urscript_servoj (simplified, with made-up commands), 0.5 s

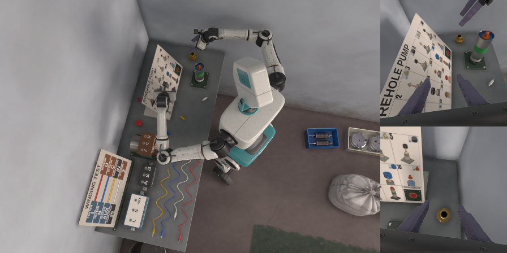R joints 78 44 -76 86 -111 62 18, 658 -214 182, 52 21 -83, 40 -92 2, 75. L joints 59 46 -47 107 -105 75 -1, 549 130 234, 40 -49 -78, -77 -63 0, 70. Torso joints 396. Base. Camera -99 541 1912, 22 -18 -96, -75 -66 -4
right: servoj([1.3556, 0.7723, -1.3241, 1.4925, -1.9324, 1.0890, 0.3172])
right: rq_move(105)
left: servoj([1.0321, 0.7983, -0.8158, 1.8629, -1.8344, 1.3102, -0.0202])
left: rq_move(116)
set_torso([0.396])
set_base([0.000, 0.000, 0.0000])

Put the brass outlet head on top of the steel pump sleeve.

right: servoj([1.0735, 0.8722, -1.3250, 1.5770, -2.2955, 0.6765, 0.5584])
